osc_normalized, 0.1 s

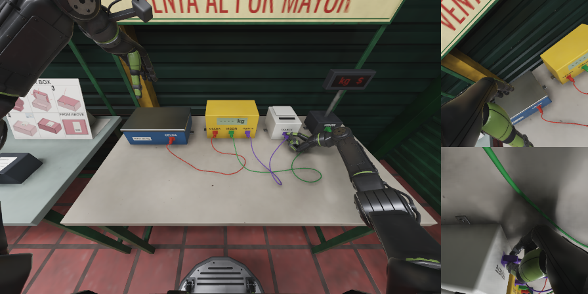R 669 -344 844, 71 70 -4, -14 8 -99, 2, tips 13 34 124, 16 57 126, 7 45 62, -10 43 55, -22 42 50. L 545 221 1159, 0 0 -100, -100 0 0, 96, tips 15 12 123, 21 -106 124, 4 -106 125, -13 -107 122, -28 -104 102. Base. Camera 105 -1 1342, 70 0 -71, 0 -100 0

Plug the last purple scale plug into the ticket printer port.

[0.000, 0.000, 0.000, 0.000, 0.000, 0.000, 0.92, 0.000, -0.009, 0.001, 0.000, 0.014, 0.001, 0.000, 0.000, 0.000, 0.000, 0.000, 0.000, 0.000, 0.000, 0.000, -0.002, 0.001, 0.001, 0.000, 0.000, 0.000, -1.00, 0.000, 0.000, 0.000, 0.000, 0.000, 0.000, 0.000, 0.000, 0.000, 0.000, 0.000, 0.000, 0.000, 0.000, 0.000, 0.000, 0.000, 0.000]
